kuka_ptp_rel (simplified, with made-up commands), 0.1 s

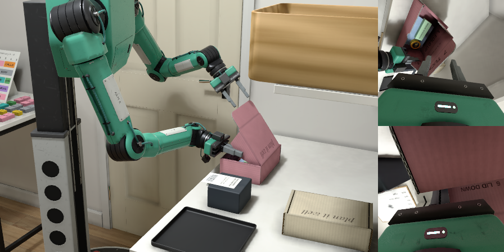R joints 17 -1 -66 72 -68 -87 102, 554 10 103, 90 -42 -13, 43 90 6, 2. L joints 16 40 -34 126 26 -70 -34, 544 179 253, 63 -28 -72, 77 21 60, 50. Torso joints 830. Base. Camera 546 -1505 749, -11 93 -34, 99 12 1

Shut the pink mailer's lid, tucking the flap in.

R: GRIP(0.0)
L: PTP_REL {A1 2.52, A2 -0.27, A3 -1.79, A4 -0.20, A5 0.87, A6 -2.06, A7 -2.64}
